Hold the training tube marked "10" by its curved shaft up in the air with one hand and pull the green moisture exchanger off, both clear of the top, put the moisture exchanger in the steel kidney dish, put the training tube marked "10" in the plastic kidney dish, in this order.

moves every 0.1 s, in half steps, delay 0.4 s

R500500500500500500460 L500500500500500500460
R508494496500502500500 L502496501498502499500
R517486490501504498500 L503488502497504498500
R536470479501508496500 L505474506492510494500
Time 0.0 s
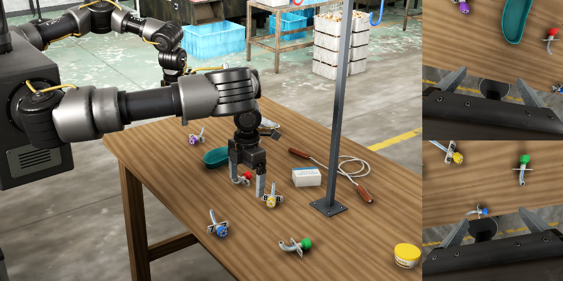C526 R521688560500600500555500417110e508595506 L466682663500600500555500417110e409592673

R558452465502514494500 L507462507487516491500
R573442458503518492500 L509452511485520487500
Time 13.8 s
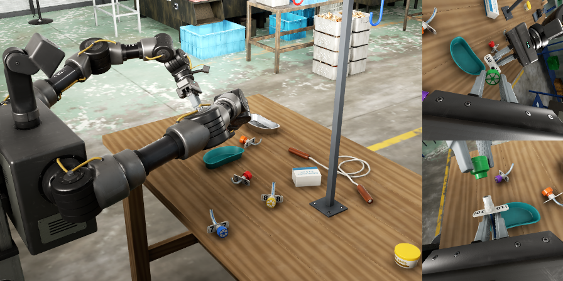C526 R501701668460571558582500557013e499644568 L492684680541571442470451418029e402632692

B560501510
B557501510
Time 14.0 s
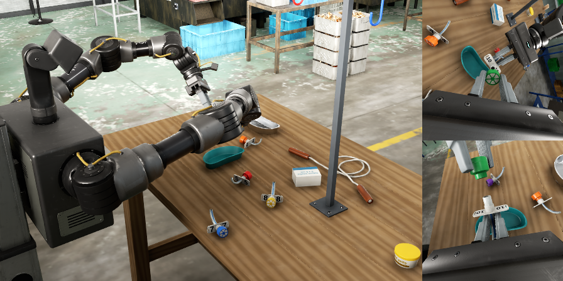C526 R509701678459571558581500558013e509644577 L500684689542571443472451418029e410632700

B550500508
B542500506
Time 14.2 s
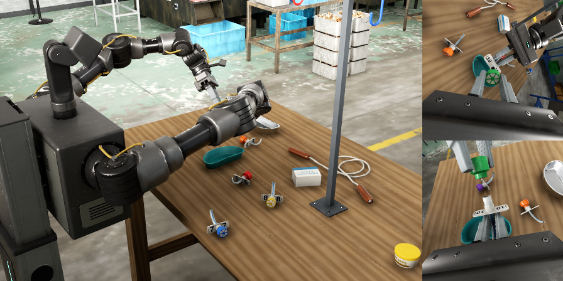C526 R518702688458571557580500560013e519644587 L509685699543571444473450418029e418632708

B532500506
B522500505
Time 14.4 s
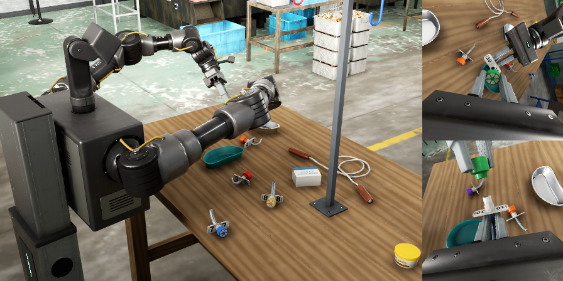C526 R526702698457571556579500561013e529644597 L517685709544571444474450417029e426632716

B510500502
hold
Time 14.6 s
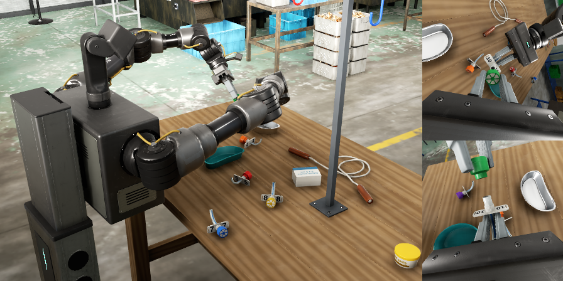C526 R533702705456571555579500562013e536644604 L524685716544571444475450417029e433632722

hold
hold
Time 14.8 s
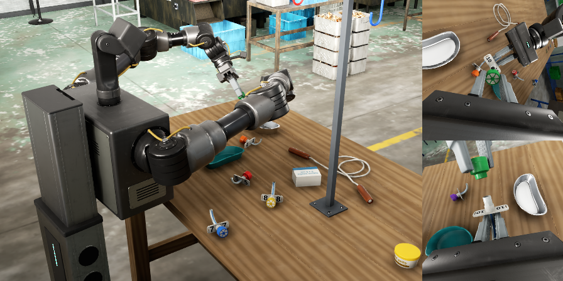C526 R536702709456571555578500562013e540644608 L527685720544571445476450417029e436632726

hold
hold
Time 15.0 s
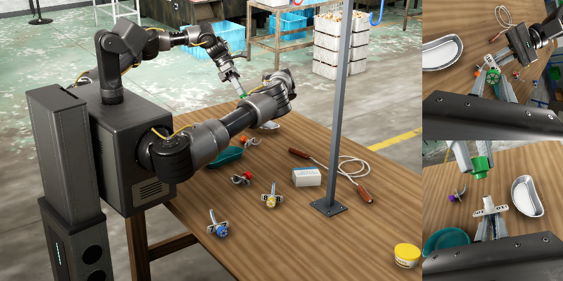C526 R536702709456571555578500562013e541644608 L527685720545571445476450417029e436632726

hold
hold
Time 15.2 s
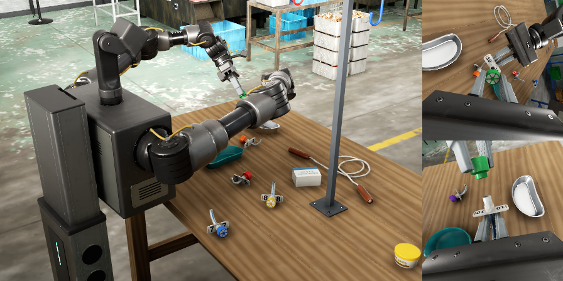C526 R536701709456571555578500562013e541644608 L526684720545571445476451416029e436632726

R498498499
hold
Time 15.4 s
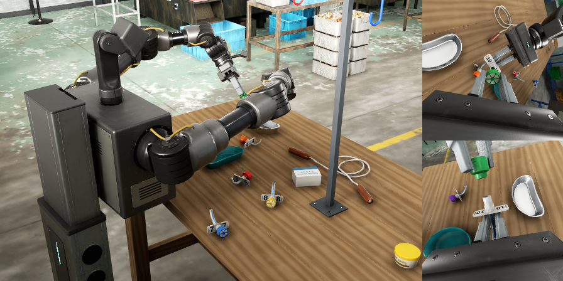C526 R536702709456571555578500562013e541644608 L527685720545571445476450417029e436632726

hold
R498502496499498497500 L504506505503498499500
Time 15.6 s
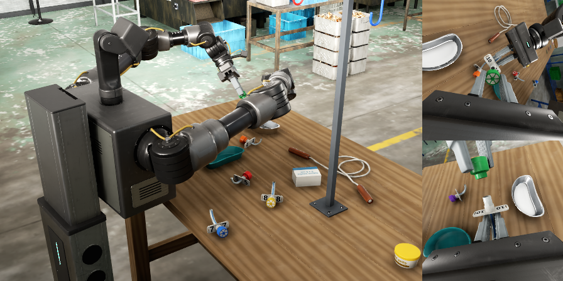C526 R536701709456571555578500562013e541644608 L527684720545571445476450417029e436632726

R492502490497496493500 L510512514508494498500
R485504483495492489500 L521524526516488499500
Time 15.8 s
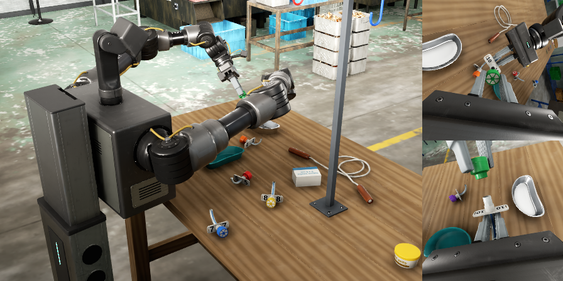C526 R536701709456571555578500562013e541644608 L527684720545571445476450417029e436632726

R478508475493488483500 L531538539524484497500
R473510469492486477500 L539546549528480498500
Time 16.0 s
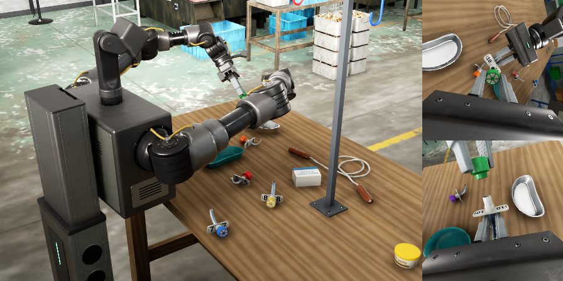C526 R536702709456571555578499563013e541643608 L527685720545571446476451416029e436633726

R468510466490484476500 L541548553531478497500
R469510464487482476500 L538548553532478496500
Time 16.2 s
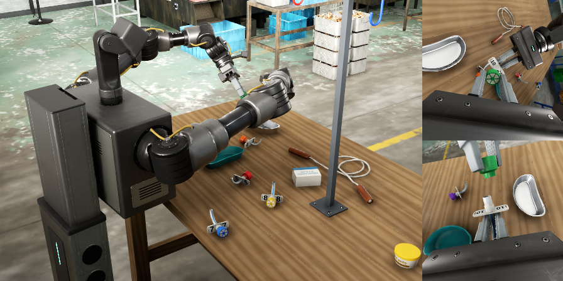C526 R534702707458574552576498565013e541641607 L529687723547574452479456413029e436633726

R469510464487480476500 L538546553532478496500
R470510467488480479500 L538544553531478494500
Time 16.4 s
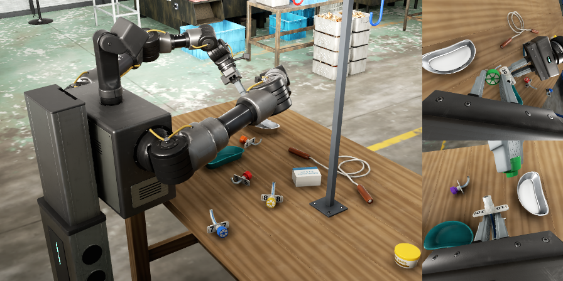C526 R531703704462579548572493569013e541638606 L533692729551577463485465407029e439635725

R476510468488484482500 L538542551529480496500
R483506476492488487500 L529532539524484497500
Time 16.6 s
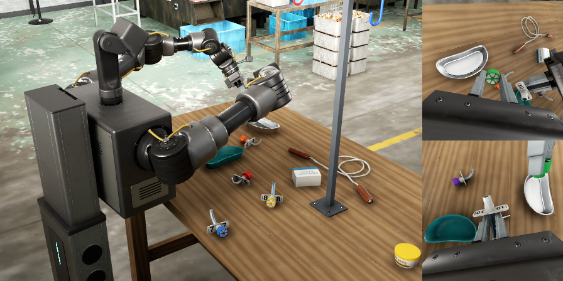C526 R528705700466584542567490574013e540634607 L537698734554580476493476403029e440637724

R489504485494492491500 L518520523516488499500
R493500493 L509508511508494498500
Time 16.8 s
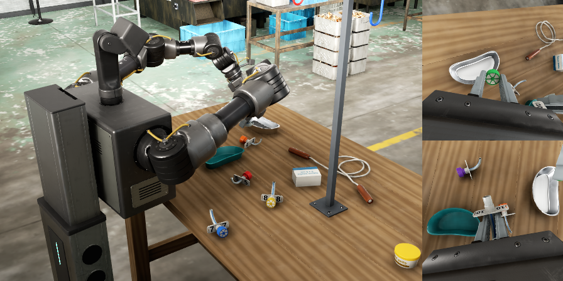C526 R524706696470588536560488579013e538630607 L542703740557581490500488401029e443640723

R497500498498498499500
hold
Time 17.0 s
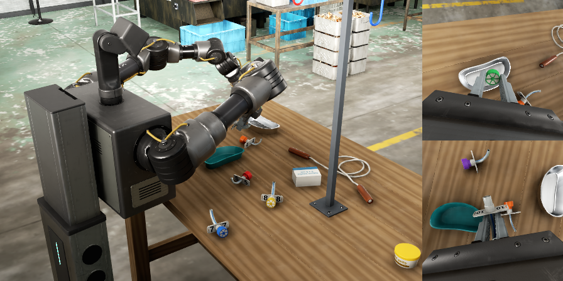C526 R522707693473591531555488582013e536627608 L545707745558581501506497400029e446642722

R500500500
hold
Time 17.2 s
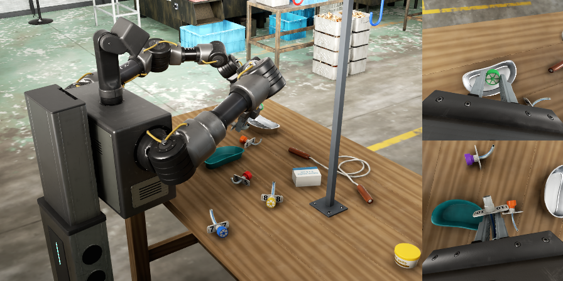C526 R522707692475592530554488583013e535626608 L546708746558581505509500400029e447643721

R496500495499498497500 L498510499
R492502490498496496500 L497522498
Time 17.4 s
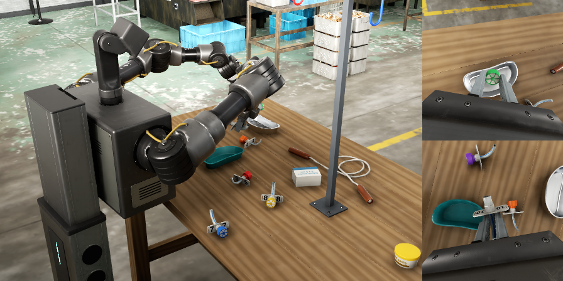C526 R522707692475592529553488584013e535626609 L546708746559581506509500400029e447643721

R485504483494490491500 L496542499
R478506475490484486500 L496560499e499532504
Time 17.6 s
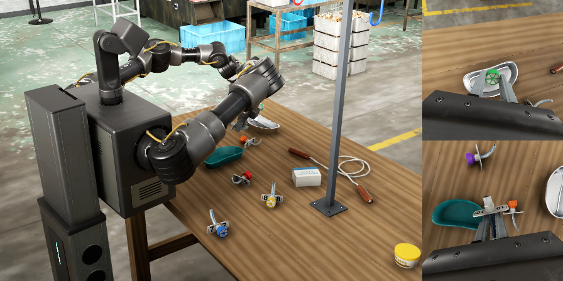C526 R522707692474592529553488584013e535626609 L546708746559581506509500400029e447643721

R472508471487482484500 L496562499e502532501
R470508467485480483500 L498554499e503530499
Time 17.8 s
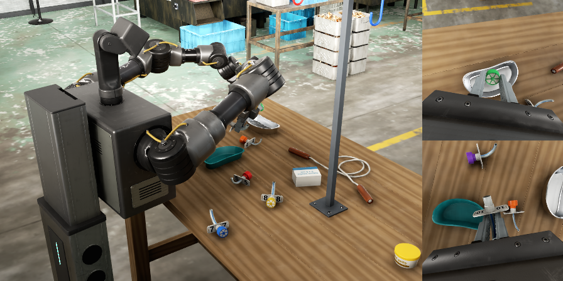C526 R521707691476593528552488585013e535626608 L546710746558581505509500400029e447645722

R470508462484478481500e455468520 L498538499
R470508462483478483500e452468520 L498520499
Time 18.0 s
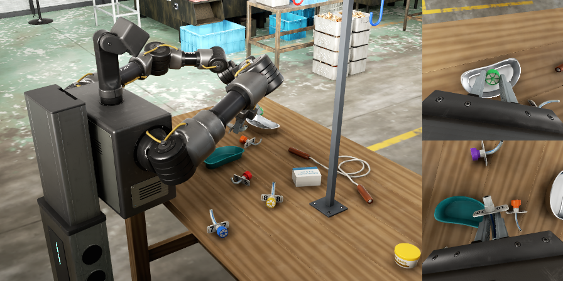C526 R519708689479595524546488588013e532623609 L546717746558581505509500400029e447648722

R471508465484480484500 L498510499
R476506468486482485500 L500504500500502500511
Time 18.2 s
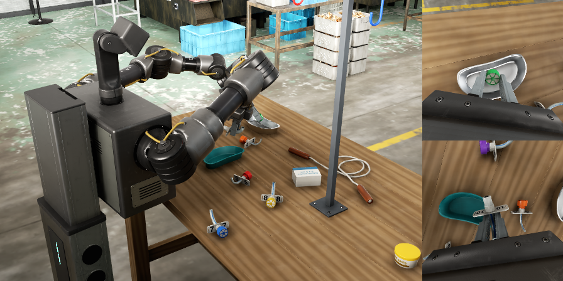C526 R515709685484597517539490592013e529621611 L545723746558581505509500400029e447652722

R483504476488486489500e474496513
R489504485492490494500e486502510 L500500500500500500500
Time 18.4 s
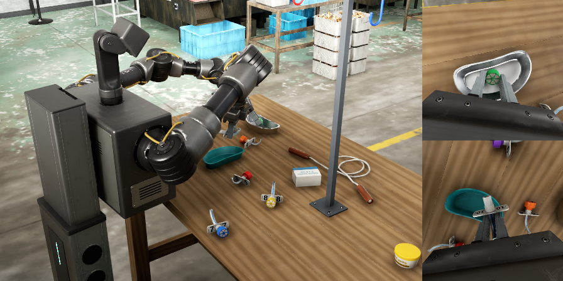C526 R512710681489599510530494595013e524617613 L545726746558581505509500400029e447653722

R494502491e492498504
Re496498502 L500500500
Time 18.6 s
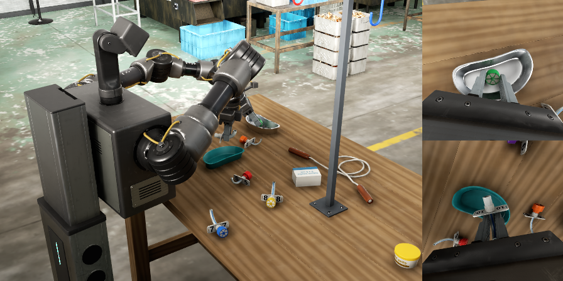C526 R509711678494600504523497597013e519615615 L545726746559581505508500400029e447654722

hold
L501500498
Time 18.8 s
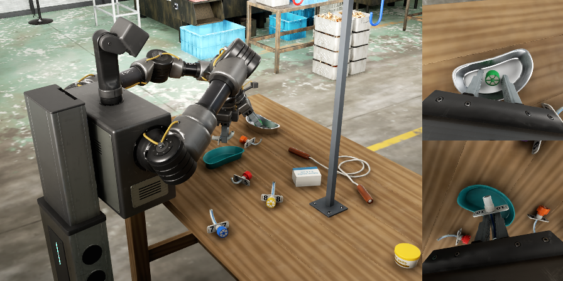C526 R508711676497600501519500598013e518615616 L545726746559581505508500400040e447654722

hold
hold
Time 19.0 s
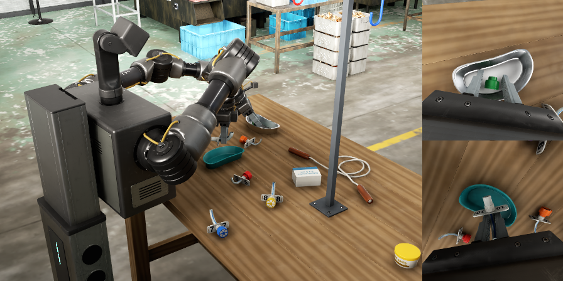C526 R508711675497600500519500598013e517615616 L545726746559581505509500400040e447654722

hold
R499512502e507516505 L497492501
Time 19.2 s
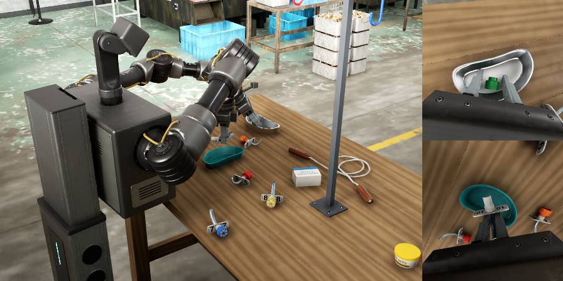C526 R508711675497600500519500598013e517615616 L545727746559581505508500400040e447654722

R499528502e513532509 L496482499
R500548500e514540512 L493466500
R500562500e511546515 L491450499500500500540
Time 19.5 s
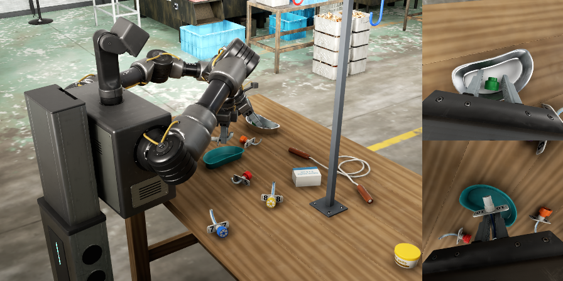C526 R508711675497600500519500598013e517615616 L545727746559581505508500400040e447654722

R500562500e511552515 L488434499500500500540
R500552500e514552512 L491426499500500500540
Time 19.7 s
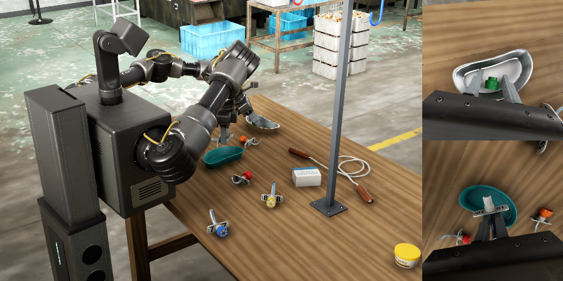C526 R507714676497600500519500598013e519618617 L545725746559581505508500400040e446653723

R500534500 L496424499500500500540
R501516498 L498430499499500502540
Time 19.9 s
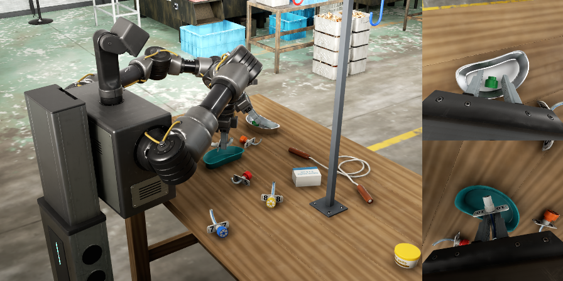C526 R508721676496600500519501598013e520623619 L544720746559581505508500400040e445649724

R498506499 L498448499499500502536
R500504500500500500510 L501466498
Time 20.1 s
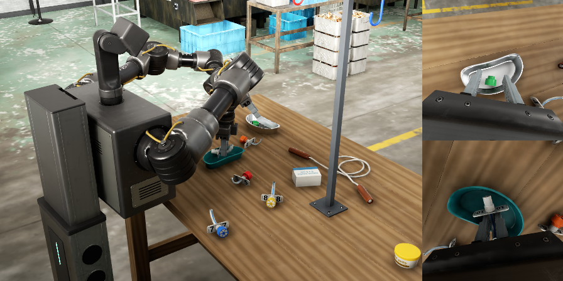C526 R507727676496600500519501598013e522629620 L543711746559581505509500400060e443644724

R500502500500500500509 L500486500
hold
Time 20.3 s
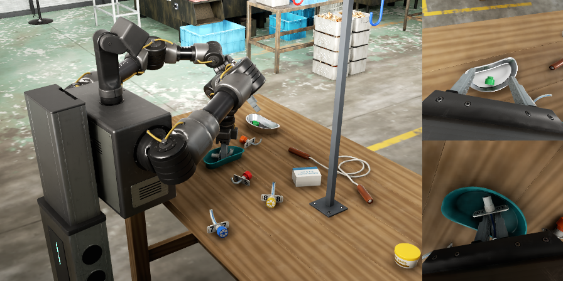C526 R508729676497600500519500598013e522631620 L543704746559581505509500400080e442639724

R500500500
hold
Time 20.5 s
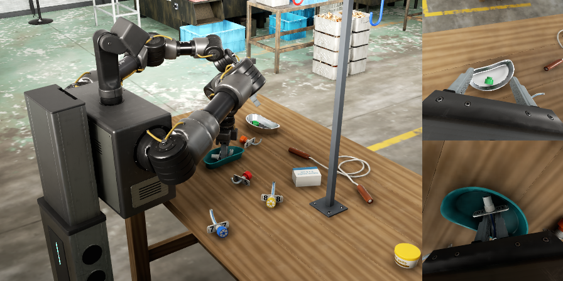C526 R508729676497600500519500598013e522631620 L543700746558581505509500400087e443637723

hold
R500492500
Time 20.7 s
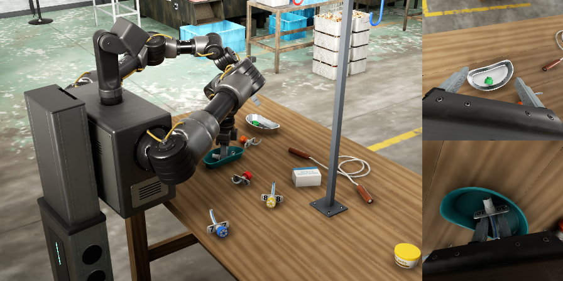C526 R508729676497600500519500598022e522631620 L543699746558581505509500400110e443637723

R500482500
R501466498
R501450498500500500540
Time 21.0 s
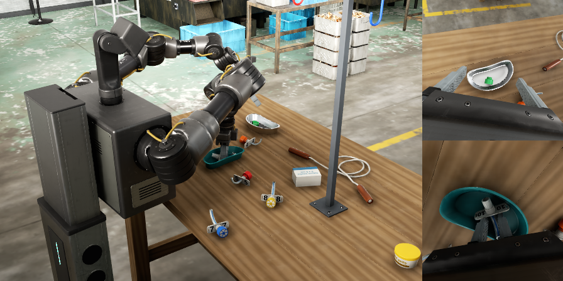C526 R508729676497600500519500598022e522631620 L543699746558581505509500400110e443637723

R500434500500500500540
R500424500500500500540
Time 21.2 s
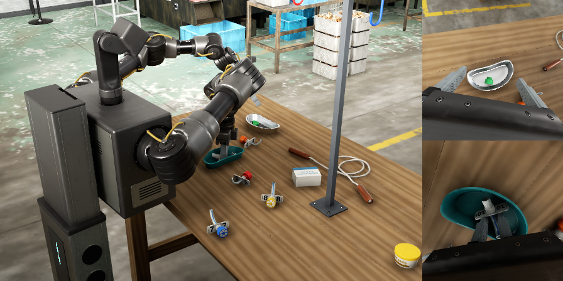C526 R508728676497600500519500598022e522630620 L543699746558581505509500400110e443637723

R498424499500500500540
R498430499498500499540
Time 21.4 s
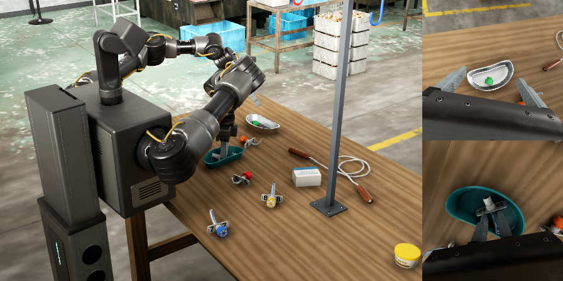C526 R508722676497600500519500598022e522626619 L543699746558581505509500400110e443637723

R500448500497500501540
R500468500499500502540
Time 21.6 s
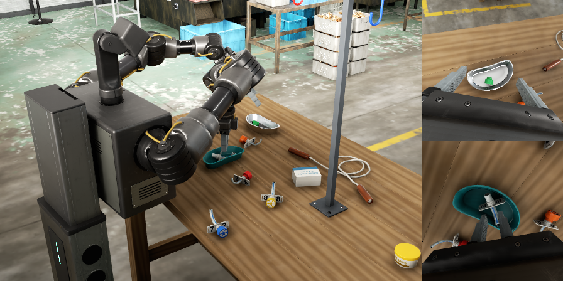C526 R508714676497600501519500598039e521621617 L543699746558581505509500400110e443637723

R500486500500500500528
hold
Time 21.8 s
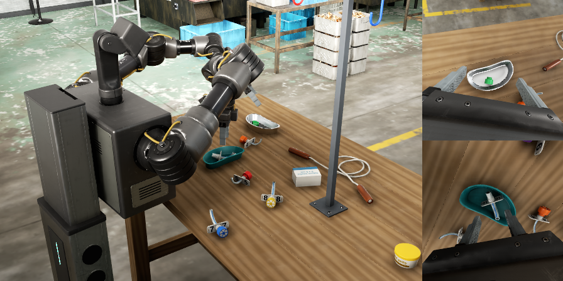C526 R508706676497600500519500598067e520616616 L543699746558581505509500400110e443637723

hold
hold
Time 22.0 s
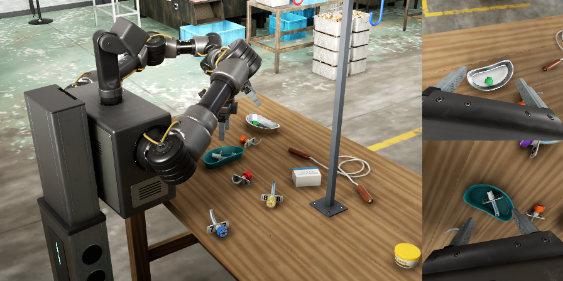C526 R508702676497600500519501598096e519614615 L542699746558581505509500400110e443637723

hold
hold
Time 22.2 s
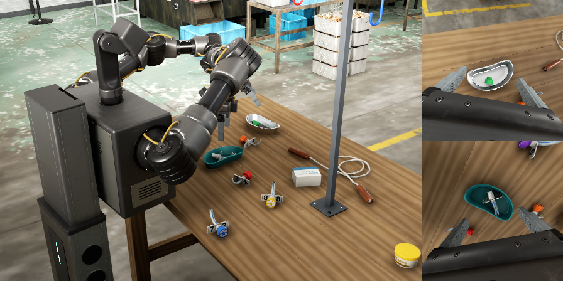C526 R508702676497600500519501598110e519614615 L543699746558581505509500400110e443637723

hold
hold
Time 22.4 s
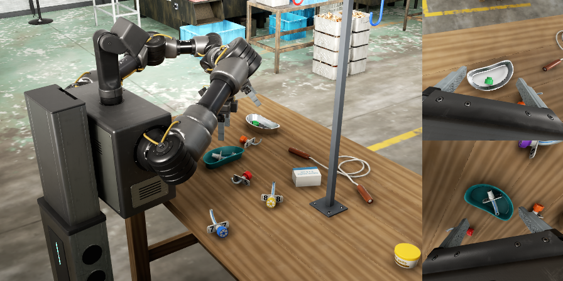C526 R508702676497600500519501598110e519614615 L543699746558581505509500400110e443637723

hold
hold
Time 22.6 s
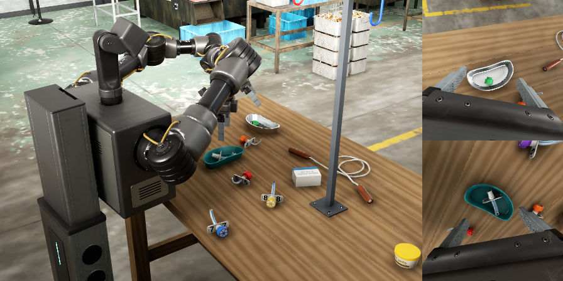C526 R508702676497600500519501598110e519614615 L543699746558581505509500400110e443637723

hold
hold
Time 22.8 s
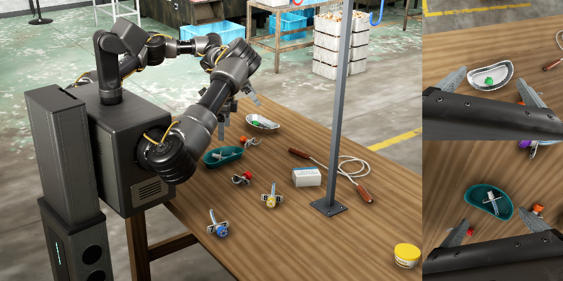C526 R508702676497600500519501598110e519614615 L543699746558581505509500400110e443637723

hold
hold
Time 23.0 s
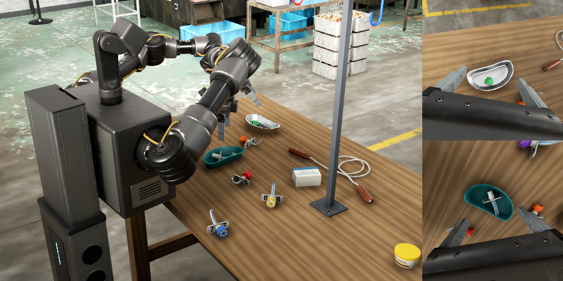C526 R508702676497600500519501598110e519614615 L543699746558581505509500400110e443637723

done
